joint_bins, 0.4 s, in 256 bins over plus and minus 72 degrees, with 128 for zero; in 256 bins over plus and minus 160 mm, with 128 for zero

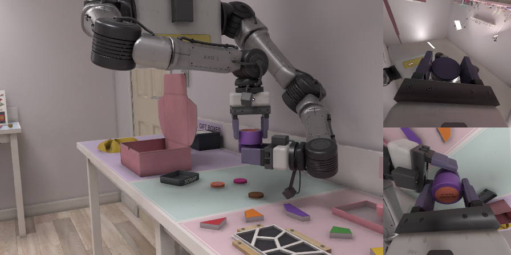R joints 74 13 -97 101 72 -83 -64, 424 34 1010, 0 0 -100, -43 -90 0, 59. L joints 45 15 -69 53 135 -105 -111, 425 34 960, -79 -61 1, 61 -79 0, 58. Torso joints 565. Base. Camera 1272 -516 1165, -90 41 -13, 42 91 -3

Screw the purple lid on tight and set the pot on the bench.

121 128 136 128 123 120 211 133 128 128 128 129 128 128 128 131 128 128 128 128
